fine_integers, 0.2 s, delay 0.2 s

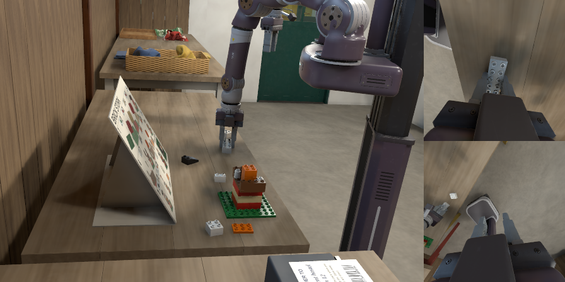R 285 -363 323, 1 0 -100, -33 -94 0, 37. L 366 -18 18, 0 0 -100, 98 21 0, 30. Base. Camera 142 1306 525, 19 -92 -35, -97 -23 7
28483,-36286,32263,30951,-5312,88,3739,36554,-1773,1813,19781,24400,42,3039,0,0,0

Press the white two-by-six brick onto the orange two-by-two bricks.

28507,-36285,32254,30948,-5312,84,3739,36101,-347,3326,19786,24415,54,0,-14,-16,-1
